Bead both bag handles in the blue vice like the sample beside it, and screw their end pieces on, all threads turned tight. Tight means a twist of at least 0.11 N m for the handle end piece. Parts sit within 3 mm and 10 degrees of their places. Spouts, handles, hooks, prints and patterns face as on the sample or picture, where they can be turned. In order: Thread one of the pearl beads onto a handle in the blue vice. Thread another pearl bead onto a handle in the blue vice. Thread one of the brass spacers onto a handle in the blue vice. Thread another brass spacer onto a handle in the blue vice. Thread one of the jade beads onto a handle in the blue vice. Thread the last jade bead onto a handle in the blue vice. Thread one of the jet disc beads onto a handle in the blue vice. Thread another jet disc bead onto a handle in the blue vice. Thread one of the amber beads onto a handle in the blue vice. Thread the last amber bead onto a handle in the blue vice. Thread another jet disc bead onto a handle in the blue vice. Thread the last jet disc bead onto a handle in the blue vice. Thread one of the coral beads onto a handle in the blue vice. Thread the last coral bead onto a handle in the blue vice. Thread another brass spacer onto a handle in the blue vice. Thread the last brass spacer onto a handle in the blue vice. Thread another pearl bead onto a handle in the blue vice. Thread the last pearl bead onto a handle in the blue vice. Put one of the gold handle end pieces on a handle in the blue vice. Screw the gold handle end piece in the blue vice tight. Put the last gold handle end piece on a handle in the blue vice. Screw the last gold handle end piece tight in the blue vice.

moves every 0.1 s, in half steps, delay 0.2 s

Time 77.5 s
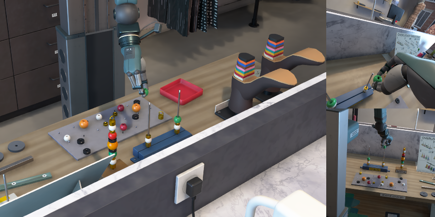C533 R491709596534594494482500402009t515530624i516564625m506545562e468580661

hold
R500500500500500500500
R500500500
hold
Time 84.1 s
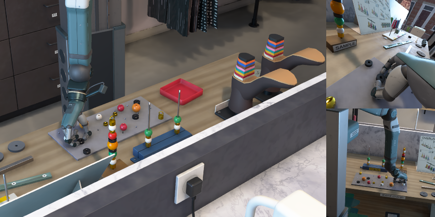C533 R440764603532592478444500417010t518528607i518563608m506543575e438631656

R502488500t500501498i500498498
R504472500500498500500t500503499i500497499m500500497
R518448502500496500500t500502500m500500497
R538430505500492500500m500500497
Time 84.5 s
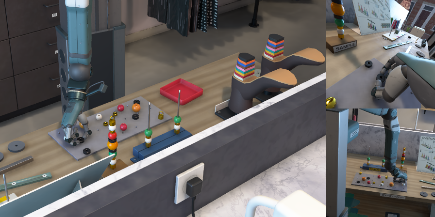C533 R440762603532592478444500417010t518528606i518563608m506544571e438628655

R558420506500488500500m500500497
R572420506500484500500t500502499i501495498m500500497
R582422508500482500500m500500497
R588424508500482500500t500503498m500500497
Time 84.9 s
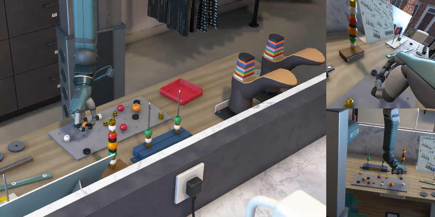C533 R449748604533592480449500414009t518529607i518563608m506544568e442616653

R592430509500482500500t500504498i501494497
R596434511502480500500i501493497m500501498
R598438511502480500500
R600440511500480500500
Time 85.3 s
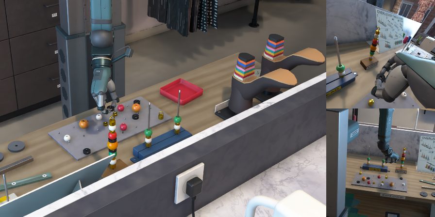C533 R469730606536592486463500407009t518530606i518563608m506544564e457596655

R604446511500478498500m500501499
R606450511500478500500
R608458511500478500500
R610466513500478498500
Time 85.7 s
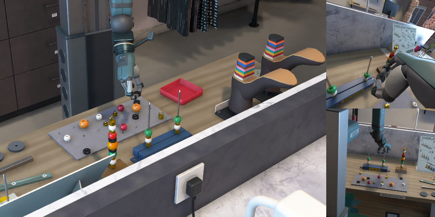C533 R490719609538592491478500402010t518530607i518563608m506545563e469585660

R606478513500480498500
R594490511500482500500
R570500508500486500500
R544504505500492500500
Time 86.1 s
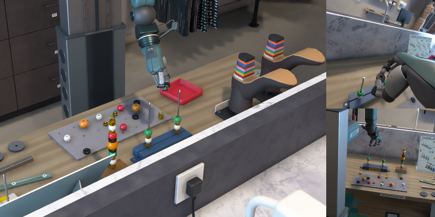C533 R512713611539592497493500400010t518530607i518563608m506545563e480582665

R522502503t499502499i501495498
Rt499500499i501496498m500499501
R502500502m500499502
R500500502500500500500m500499503
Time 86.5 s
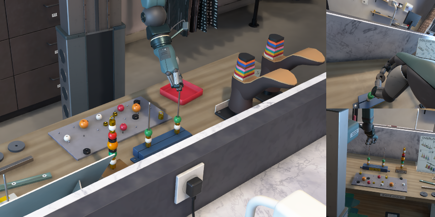C533 R517714612539592499497500400010t518529607i518563608m506545563e483583666

R500500500t500501499
hold
R500504500
R500510502
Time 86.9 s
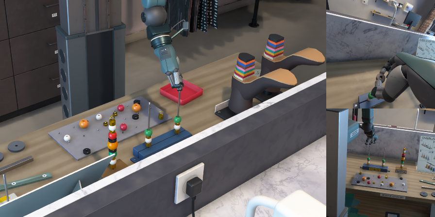C533 R517714612539592499497500400010t518529606i518563608m506544566e483583666

R500514502
R500518500
R498524500
R498532500
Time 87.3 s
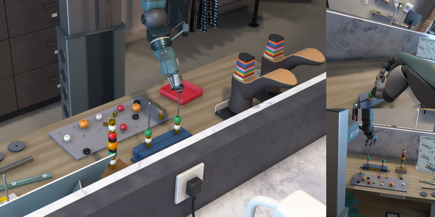C533 R518717612539592499497500400010t518529606i518563608m506544566e484585665

R500548500
R500568500
R500580500
R498578500t500502499
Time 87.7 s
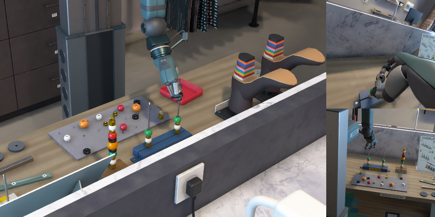C533 R517727613539592499497500400010t518529606i518563608m506544566e485595663

R498564500t500503499
R498542500i501495498m500500499
R498524500t500501499i500497499
R498510500t500499500i500499500m500500501
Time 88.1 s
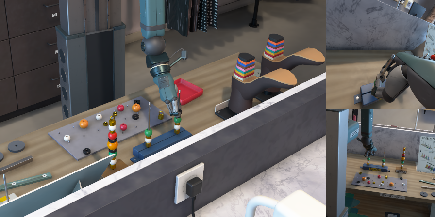C533 R518741612539592499497500400009t518529606i518563608m506544566e485608661

Rt500497501i500502500m500500501
R500500500t499495500i500504499
Rt499493499i499509499m500500502
Rt499495500i499507500m500499505
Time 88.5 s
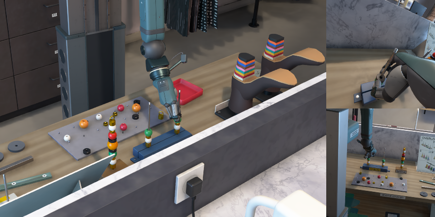C533 R517742612539592499497500400012t518527607i518564608m506544566e485610661

Rt499498500i499504500m500500505
R494500500500502500500m500500505
R484500500500504500500t500501500
R464502499500506500500i500499500m500500503
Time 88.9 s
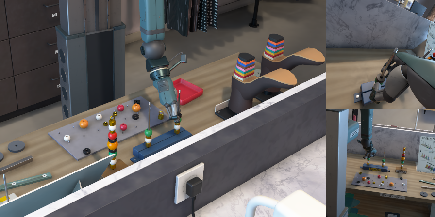C533 R517742613539592499497500400021t516522606i517572608m506544572e485610661

R442506496500510500500
R422510496500516500500
R406512495500518500500
R400514491500520500500
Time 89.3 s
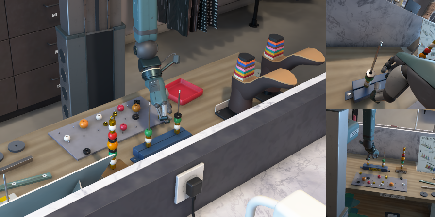C533 R508743612539592496491500400020t517522607i517571608m506544575e481610660

R398518485500520500500
R399520477502518504500
R401520471502512508500
R403520467502508514500
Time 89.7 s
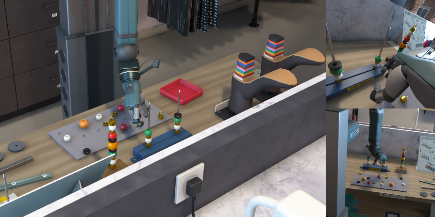C533 R488747609538592491476500403020t517522607i517571608m506544575e470612656

R403520465504502516500
R403516463505498520500
R403514459505492522500
R409512461505492520500
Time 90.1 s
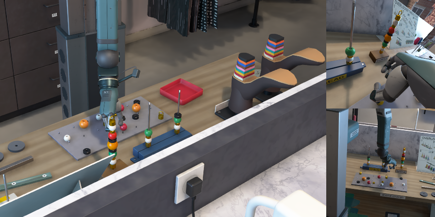C533 R467751602528596492472500404020t517522607i517571608m506544575e457615654

R419512466506498514500
R435508474504502508500
R454506483
R474504491500502502500
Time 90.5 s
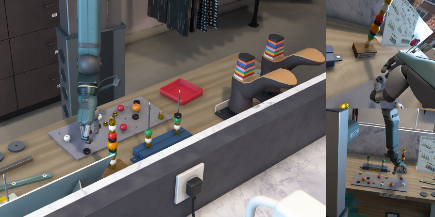C533 R448754594515599497475501403020t517522607i517571608m506544575e445619653

hold
hold
hold
R500508496
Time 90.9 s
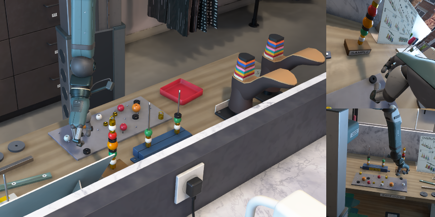C533 R445754593515599497474500403020t517522607i517571608m506544575e443620654

R502520492
R504534490
R506542490500498500500
R504538492
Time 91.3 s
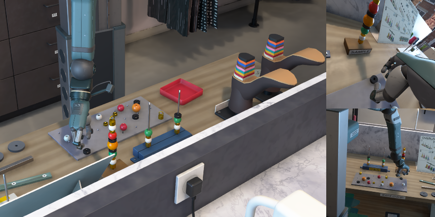C533 R445757592515599497474501403020t517522607i517571608m506544575e443623654

R502524496t501505500i501495500
R500512500
R500506500i500495500
Rt500502500i500495500
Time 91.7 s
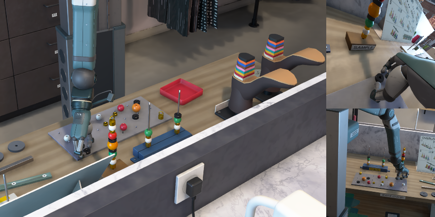C533 R446764590515599497475501403015t517526607i518567608m506544575e444632656

Rt500502500i500495500
Rt500502500i501495500
Rt500499499i500499499m500500499
R500498500t500502498i501498498m500500498
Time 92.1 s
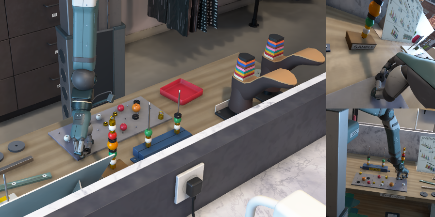C533 R446765590515599497475500403011t517528607i518563608m506544575e444632656

R500488500t500504498i500496498m500500497
R502472500m500500497
R512446500500498500500t501505499i501494498m500500497
R526424501500494500500m500500497
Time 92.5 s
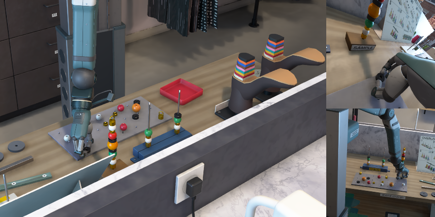C533 R446762590515599497475500403009t517529606i518563608m506544572e444629655

R544410501500492500500i501493497m500500497
R556408504500490500500t500504498m500500497
R566408502500488500500
R572412502500486500500m500500497
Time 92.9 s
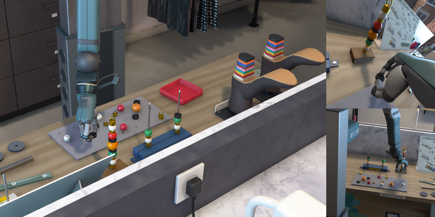C533 R454744591515599497480500402009t518530606i518563608m506544568e448610653

R578416502502484500500
R584420502502484500500t499504498m500500497
R590426502500484500500
R592434505500484500500
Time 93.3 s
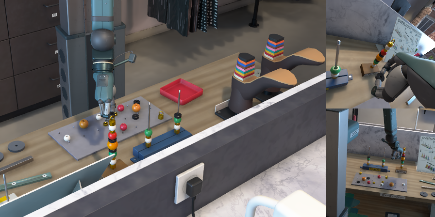C533 R470726591515599499491500400009t518530606i518563608m506544565e457593655

R592448505502484500500m500501499
R588464504502484500500
R568484502500488500500
R544498501500492500500
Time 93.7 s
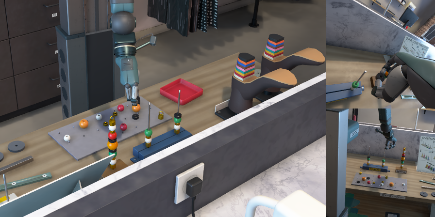C533 R488714592515599501503500400009t518530606i518563608m506545563e467584659

R522502501
hold
hold
R500500502
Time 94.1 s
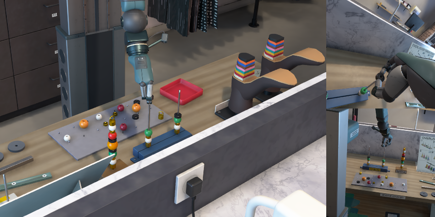C533 R494714593515599501507500400009t518530606i518563608m506545563e470585660

hold
R500506502
R500512502
R500518502
R498520502
R498524500500502498500
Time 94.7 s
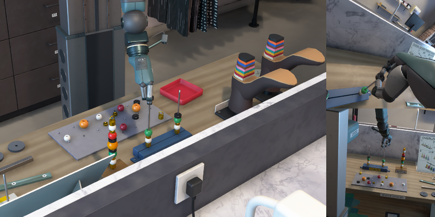C533 R494716593515599501507500400009t518530606i518563608m506545563e470586659

R500530500500506496500
R500530500500512490500
R498530502498518486500
R498530502498522482500
